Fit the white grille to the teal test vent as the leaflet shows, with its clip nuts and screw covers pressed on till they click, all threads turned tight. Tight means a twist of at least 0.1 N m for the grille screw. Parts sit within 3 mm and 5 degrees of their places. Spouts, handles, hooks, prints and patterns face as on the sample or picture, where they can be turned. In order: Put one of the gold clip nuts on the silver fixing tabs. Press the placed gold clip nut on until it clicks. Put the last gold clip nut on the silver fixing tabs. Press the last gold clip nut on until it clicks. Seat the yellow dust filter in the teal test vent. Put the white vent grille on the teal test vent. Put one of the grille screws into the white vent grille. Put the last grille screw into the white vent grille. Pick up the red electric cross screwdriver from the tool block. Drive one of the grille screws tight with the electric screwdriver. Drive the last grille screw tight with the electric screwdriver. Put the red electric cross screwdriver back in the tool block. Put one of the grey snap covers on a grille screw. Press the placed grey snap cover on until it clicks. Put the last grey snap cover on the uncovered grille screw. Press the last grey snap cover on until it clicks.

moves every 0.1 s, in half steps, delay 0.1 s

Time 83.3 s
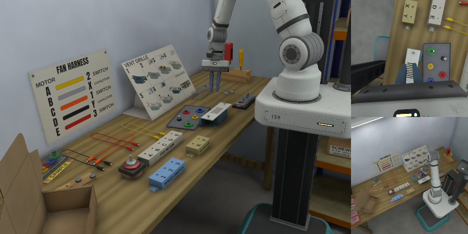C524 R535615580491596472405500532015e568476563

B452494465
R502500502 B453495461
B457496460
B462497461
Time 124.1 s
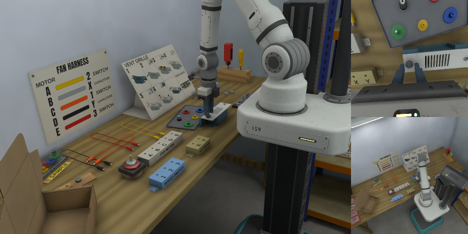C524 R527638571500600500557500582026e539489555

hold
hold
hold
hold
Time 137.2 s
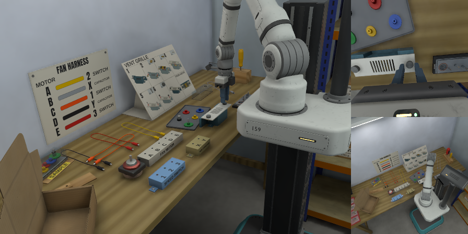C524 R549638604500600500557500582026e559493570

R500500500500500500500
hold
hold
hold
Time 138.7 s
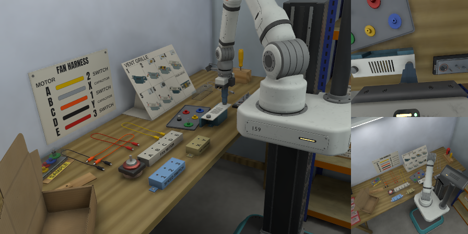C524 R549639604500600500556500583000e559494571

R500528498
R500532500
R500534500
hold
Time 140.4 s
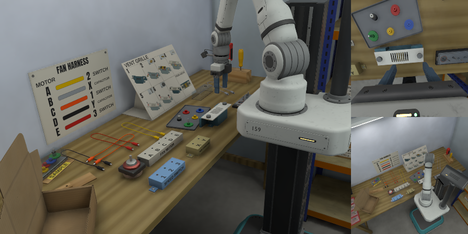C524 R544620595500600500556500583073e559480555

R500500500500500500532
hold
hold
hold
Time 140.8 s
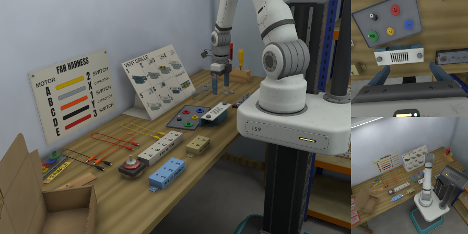C524 R544620595500600500556500583109e559480555

hold
hold
hold
hold
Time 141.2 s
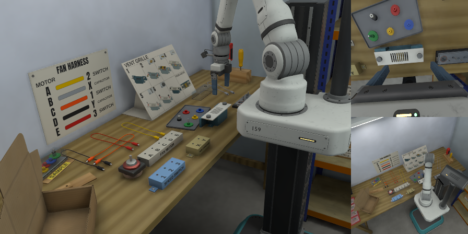C524 R544620595500600500556500583110e559480555

hold
hold
hold
hold
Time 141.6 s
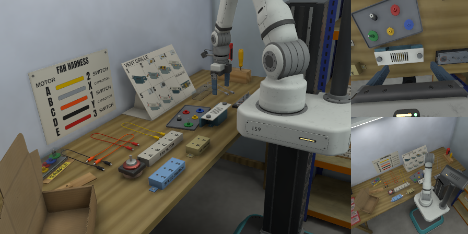C524 R544620595500600500556500583110e559480555

done
